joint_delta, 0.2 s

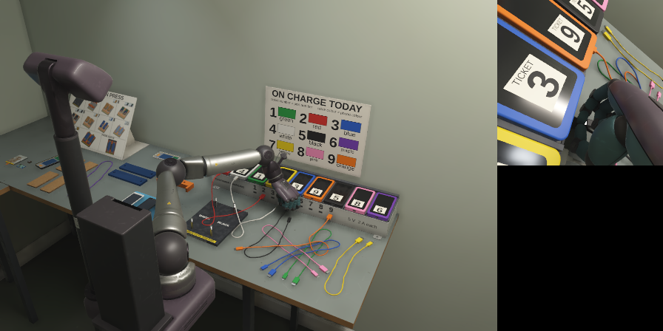R joints -36 81 -86 73 50 72 64, 628 -104 842, 1 6 -100, -9 -99 -6, 0, tips 17 39 106, 20 53 107, 7 43 67, -10 41 59, -22 41 53. Torso joints 595. Base. Camera -619 -636 1802, 76 43 -49, 49 -87 0

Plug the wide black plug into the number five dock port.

R501500500497500500501506t501492500i498510500m500500507r500499503l501499505 B500500500
